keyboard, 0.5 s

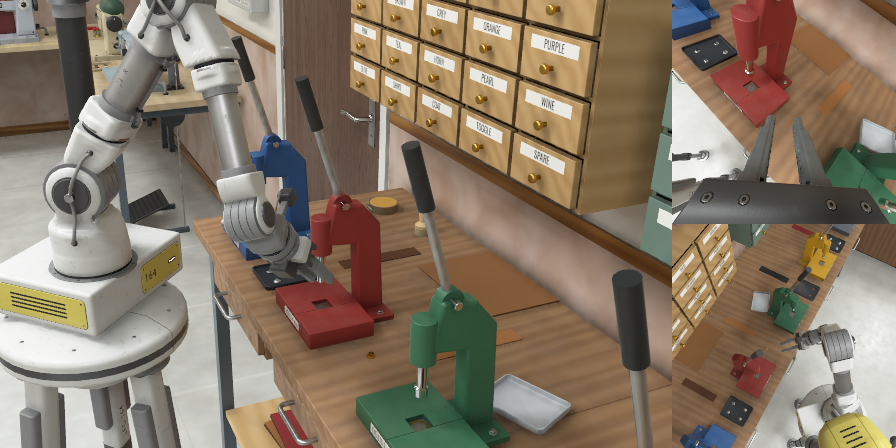R -28 637 1219, 41 70 58, 88 -14 -45, 24. Camera 824, 0 40 92, 100 0 0

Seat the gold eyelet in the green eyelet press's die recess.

> d33 f73 s3 i7 e18 j2
